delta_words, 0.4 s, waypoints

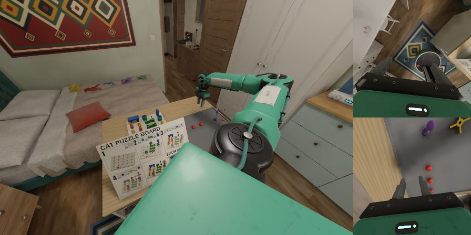R 181 536 723, -1 100 1, 41 1 -91, 37. L -645 247 -194, 0 100 0, 57 0 82, 110. Base. Head -55 43. Camera 695, 0 68 73, 100 0 0

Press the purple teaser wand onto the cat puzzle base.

R right 145 down 22 near 15 tipaway 0 L right 0 tipaway 0 B500500500
